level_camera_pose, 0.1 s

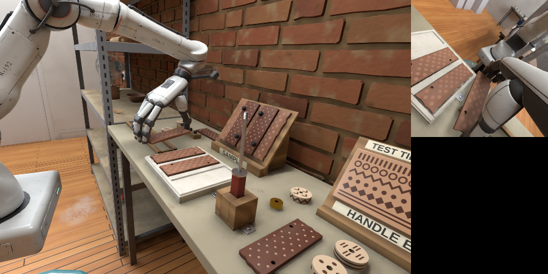R -119 253 726, -2 100 4, -67 1 -74, 136, tips 22 -24 169, 30 161 169, 6 161 170, -17 158 169, -40 155 141. Base. Camera 324, 2 34 94, 100 -5 0
R470563431498600504433501426136t500500500i500500500m500500500r500500500l500500500 B500500500

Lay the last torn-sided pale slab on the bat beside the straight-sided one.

R472562428498600502446501416136t500506502i500495502m500498501
